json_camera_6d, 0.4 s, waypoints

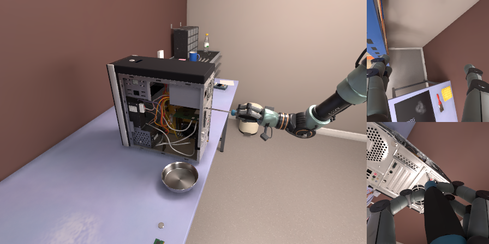R 192 -35 717, -95 -20 25, -18 -31 -93, 10, tips 0 -11 128, 12 21 130, -12 11 127. L -423 246 -493, -62 78 13, -75 -63 19, 126, tips 0 75 145, 12 -74 147, -12 -74 147. Camera 631, 1 -85 -52
{"right": {"position": [0.192, -0.035, 0.717], "rotation": [-0.265, 0.928, -0.261, -0.180, -0.313, -0.932], "gripper": 0.010, "thumb": [0.000, -0.011, 0.128], "index": [0.012, 0.021, 0.130], "middle": [-0.012, 0.011, 0.127]}, "left": {"position": [-0.423, 0.246, -0.493], "rotation": [-0.227, -0.021, -0.974, -0.754, -0.629, 0.189], "gripper": 0.126, "thumb": [0.000, 0.075, 0.145], "index": [0.012, -0.074, 0.147], "middle": [-0.012, -0.074, 0.147]}}

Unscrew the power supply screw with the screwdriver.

{"right": {"position": [0.186, -0.035, 0.718], "rotation": [-0.265, 0.928, -0.261, -0.181, -0.313, -0.932], "gripper": 0.000, "thumb": [0.000, -0.002, 0.122], "index": [0.012, 0.011, 0.126], "middle": [-0.012, 0.008, 0.125]}, "left": {"position": [-0.423, 0.246, -0.493], "rotation": [-0.227, -0.021, -0.974, -0.755, -0.628, 0.189], "gripper": 0.126, "thumb": [0.000, 0.075, 0.145], "index": [0.012, -0.074, 0.147], "middle": [-0.012, -0.074, 0.147]}}
